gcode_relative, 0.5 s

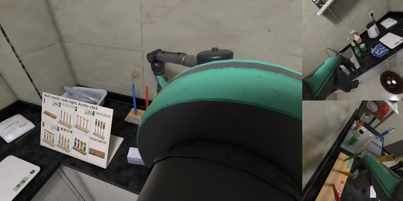R 293 -698 1023, 34 -2 -94, -94 2 -34, 6, tips 16 33 125, 15 62 126, 7 45 62, -10 43 56, -22 42 51. L 386 301 1253, -1 0 -100, -99 -14 1, 30, tips 15 -24 125, 24 -69 126, 6 -69 126, -10 -41 66, -21 -39 59. Base. Head -63 38. Camera 40 -77 1506, 35 -70 -62, -89 -45 0

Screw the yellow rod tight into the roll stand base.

T1 G91 G1 X0.3 Y-1.7 Z-0.4 A0.0 B0.0 C55.8 S11.6
T1 M100 (thumb) -0.2 -4.7 0.1
T1 M100 (index) -0.3 4.0 0.2
T1 M100 (middle) 0.0 0.0 2.1
T1 M100 (ring) 0.1 -1.2 1.9
T1 M100 (little) -0.6 0.0 1.9
T2 G91 G1 X0.0 Y0.0 Z0.0 A0.0 B0.0 C0.0 S29.8
